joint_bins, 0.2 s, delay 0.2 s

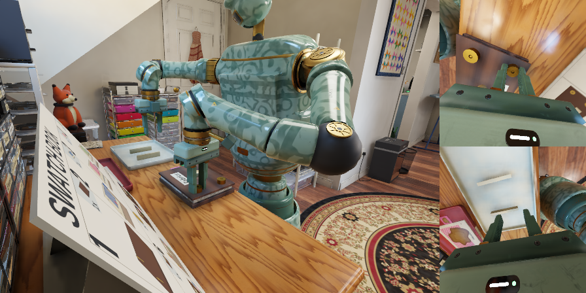R joints 107 64 -98 131 -124 103 -55, 405 -256 109, 0 0 -100, -100 -1 0, 44. L joints 71 35 -67 116 113 -129 -139, 446 136 47, 1 0 -100, 98 20 1, 24. Torso joints 223. Base. Camera 714 567 317, -59 -75 -31, -79 61 2

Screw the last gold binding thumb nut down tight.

128 128 128 128 128 128 128 102 137 131 118 128 125 142 201 80 128 128 128 128
